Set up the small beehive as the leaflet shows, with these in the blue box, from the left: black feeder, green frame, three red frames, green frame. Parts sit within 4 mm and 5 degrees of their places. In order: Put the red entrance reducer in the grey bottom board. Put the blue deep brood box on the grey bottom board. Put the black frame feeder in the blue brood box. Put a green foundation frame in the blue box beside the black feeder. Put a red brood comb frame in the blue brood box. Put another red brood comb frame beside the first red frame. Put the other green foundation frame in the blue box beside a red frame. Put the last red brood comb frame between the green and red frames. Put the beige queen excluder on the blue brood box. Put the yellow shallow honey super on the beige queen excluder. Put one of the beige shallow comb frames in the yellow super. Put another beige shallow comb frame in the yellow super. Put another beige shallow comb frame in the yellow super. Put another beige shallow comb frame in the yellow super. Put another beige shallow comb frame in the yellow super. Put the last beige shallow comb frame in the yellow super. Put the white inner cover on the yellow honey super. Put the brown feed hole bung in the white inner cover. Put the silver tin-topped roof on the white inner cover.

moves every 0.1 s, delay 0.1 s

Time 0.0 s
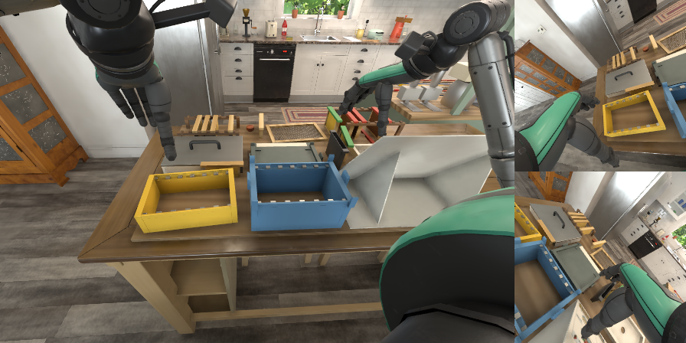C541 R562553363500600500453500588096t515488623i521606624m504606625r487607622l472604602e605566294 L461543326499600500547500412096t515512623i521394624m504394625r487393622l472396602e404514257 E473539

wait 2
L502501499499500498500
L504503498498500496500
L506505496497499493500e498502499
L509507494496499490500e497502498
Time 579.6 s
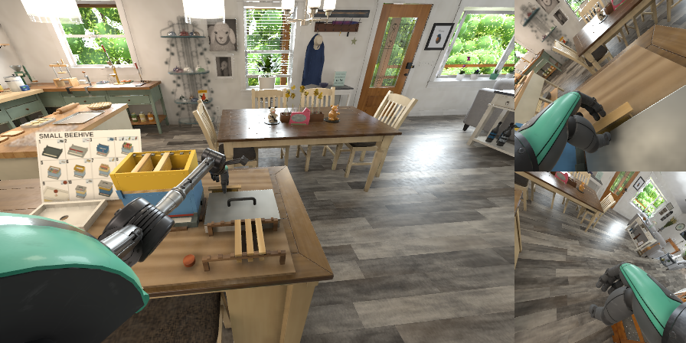C532 R634535255500600500551500586034t515522624i521572625m504572625r487572622l473574609e609527160 L464628427500600500510500401023t515473625i523435626m506433625r490460566l478461559e443575321 E531532

Lt500495500i500505500m500505500
Lt500499499i500503499m500501499
Lt500495498i500504498m500502499r500500499l501500499
Lt501492497i499505498m500502498r500500497l501500497
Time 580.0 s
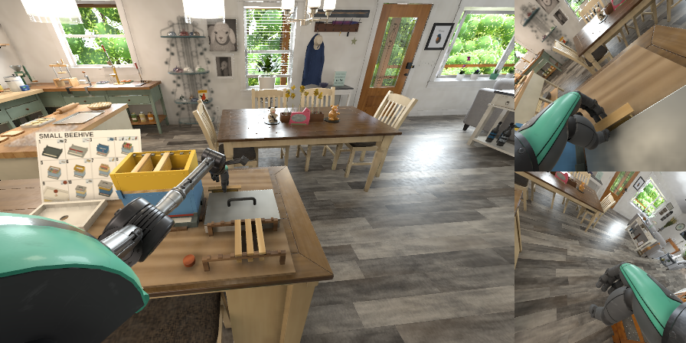C532 R634535255500600500551500586034t515522624i521572625m504572625r487572622l473574609e609527160 L464628427500600500510500401018t515470624i524438625m506436625r490460566l478461559e443575321 E531532

Lt501491498m500503499
Lt501493498r500500497
Lr500500497l501499498
Ll501499498
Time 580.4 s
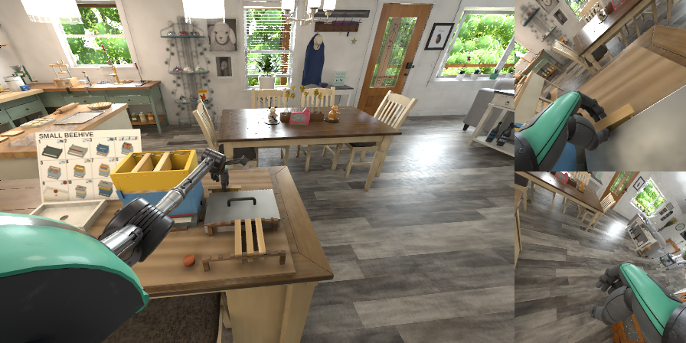C532 R634535255500600500551500586034t515522624i521572625m504572625r487572622l473574609e609527160 L464628427500600500510500401016t515469624i523438625m506437625r490460562l479461556e443575321 E531532

Lr500500497l501499498
Lr500499497l500500498
L500494500
L500485500r500499497l500500498
L500477500
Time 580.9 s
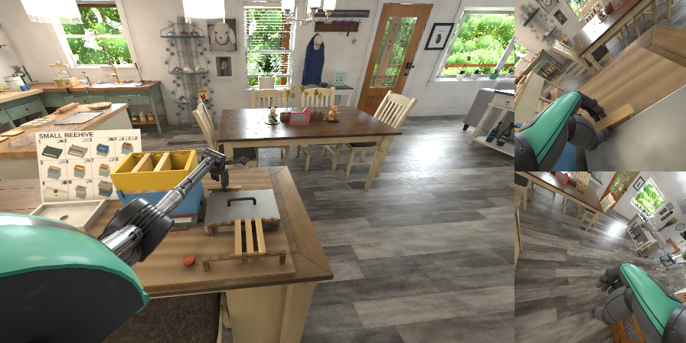C532 R634535255500600500551500586034t515522624i521572625m504572625r487572622l473574609e609527160 L464626427500600500510500400016t515469624i523438625m506437625r490459559l479460553e442575321 E531532

L500472500
L499470500r500499499l500499499
L500470500
L500471500
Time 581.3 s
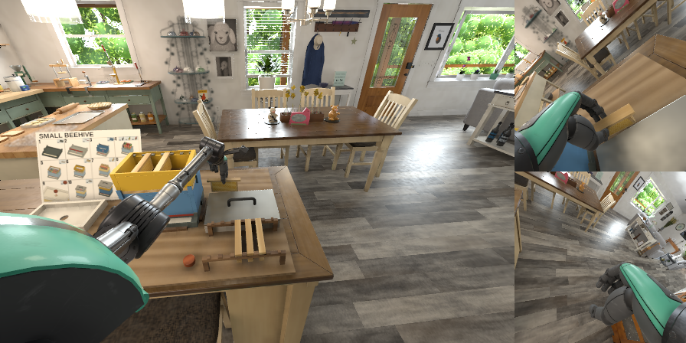C532 R634535255500600500551500586034t515522624i521572625m504572625r487572622l473574609e609527160 L464614427500600500510500401016t515469624i523438625m506437625r490458557l479459552e440573322 E531532

L500470500
L500470500
L500470499
L500470500
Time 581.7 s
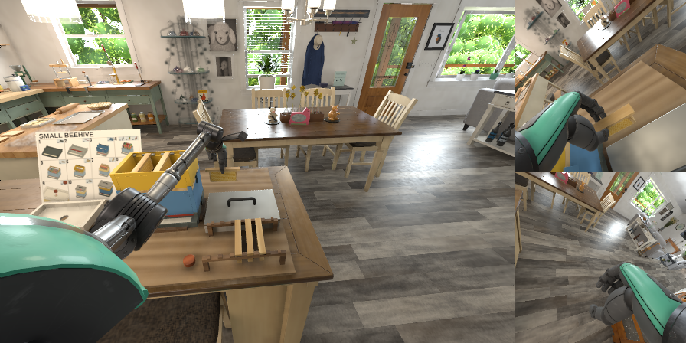C532 R634535255500600500551500586034t515522624i521572625m504572625r487572622l473574609e609527160 L464602427500600500510500401016t515469624i523438625m506437625r490458557l478459551e440569324 E531532

L500470500
L500470500e499486506
L500470500
L500470500
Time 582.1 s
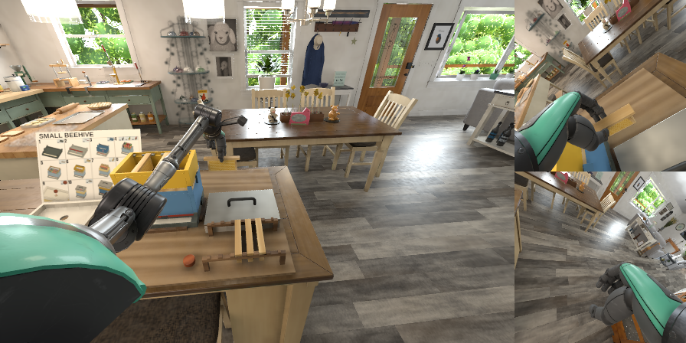C532 R634536255500600500551500586034t515522624i521572625m504572625r487572622l473574609e608527160 L464589427500600500510500401016t515469624i523438625m506437625r490458557l478459551e439564326 E531532

L500470499
L500470500
L499470500
L497473498
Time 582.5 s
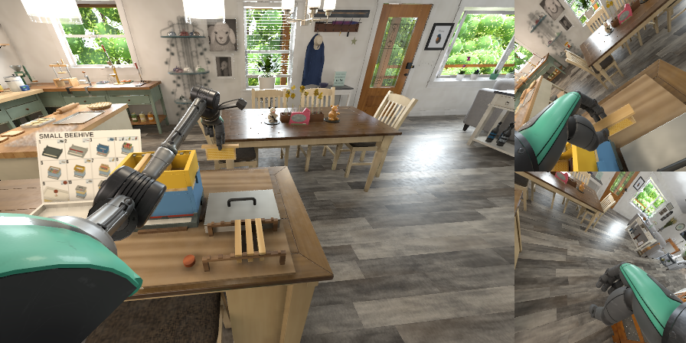C532 R634536255500600500551500586034t515522624i521572625m504572625r487572622l473574609e608527160 L464576427500600500510500401016t515469624i523438625m506437625r490458557l478459551e441558328 E531532

L495477497500498501500
L493482496500493500500
L491486495500487500500
L490491495499483500500
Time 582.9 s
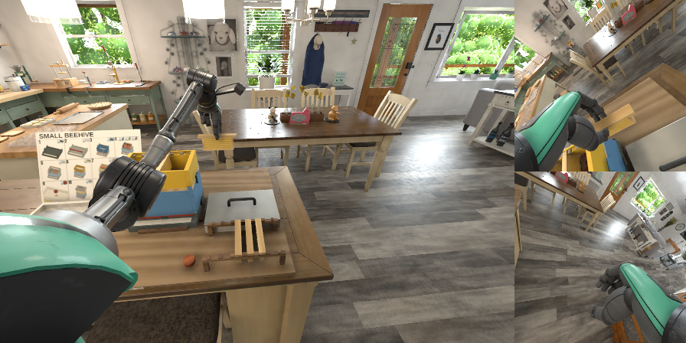C532 R634536255500600500551500586034t515522624i521572625m504572625r487572622l473574609e608527160 L462567426500600500517500402016t515469624i523438625m506437625r490458557l478459551e441555329 E531532

L490494495499481500500
L489496494500481500500
L488498494500482501500
L487500493499482501500t501494499i500504499m500504498r499499499l500499499
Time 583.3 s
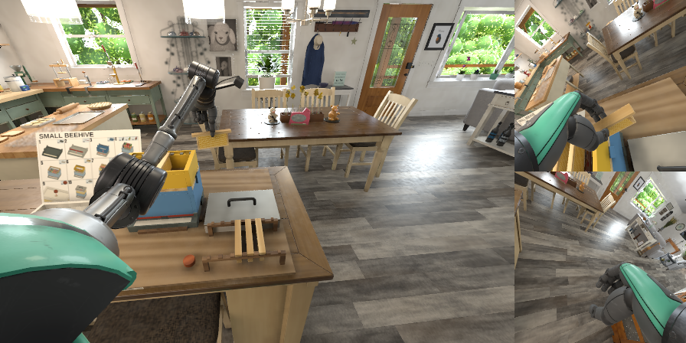C532 R634536255500600500551500586034t515522624i521572625m504572625r487572622l473574609e608527160 L457564423500600500544500410016t515469624i523438625m506437625r490458557l478459551e441555330 E531532

L488499493500481500500
L488499493500481500500
L487500493499482500500
L487500493499482500500
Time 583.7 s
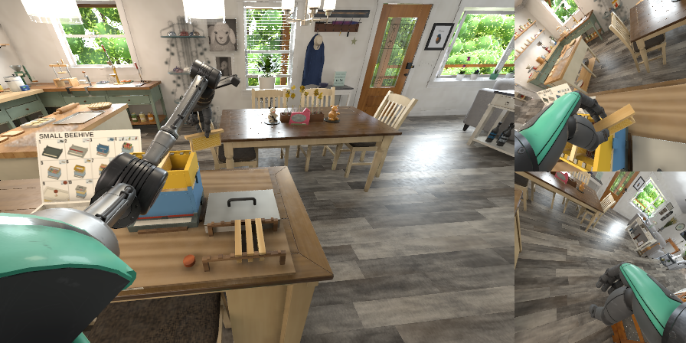C532 R634536255500600500551500586034t515522624i521572625m504572625r487572622l473574609e609527160 L451564420500600500567500426016t515470624i524439625m506438624r490457556l478458551e442554330 E531532

L487500493500481501500
L487499493500481501500
L487499493499481500500
L487499493499482500500
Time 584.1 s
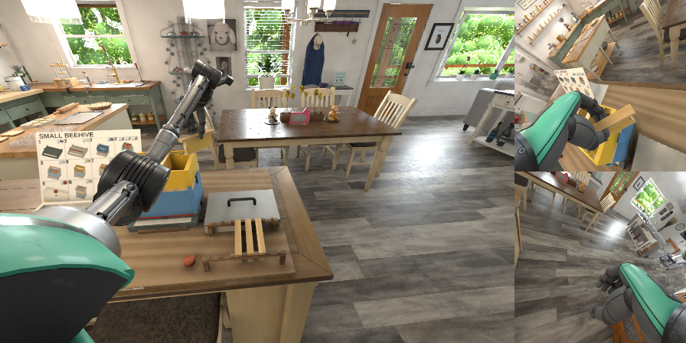C532 R634536255500600500551500586034t515522624i521572625m504572625r487572622l473574609e608527160 L445564417500600499585500448016t515470624i524439625m506438624r489457556l478458551e444552331 E531532

L487500493500482501500
L487500493500482501500
L488499494500483500500
L489498495500484500500e517496502
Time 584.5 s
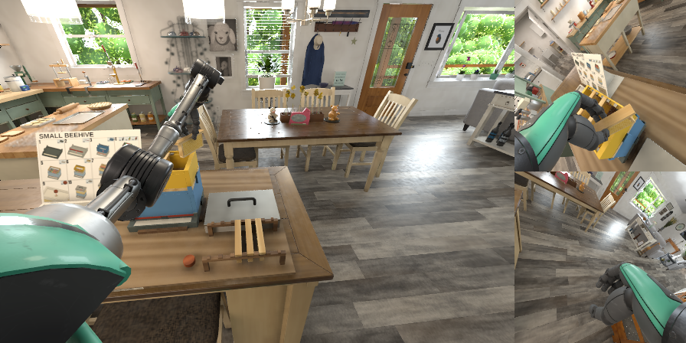C532 R634536255500600500551500586034t515522624i521572625m504572625r487572622l473574609e608527160 L440564414500600500596500473016t515470624i524439625m506438624r489457556l478458551e446549331 E531532

L488500494499483500500e527498501
L488502493499482500500e525494502
L489501493499483501500e517489502
L491501494500485501500e511489502
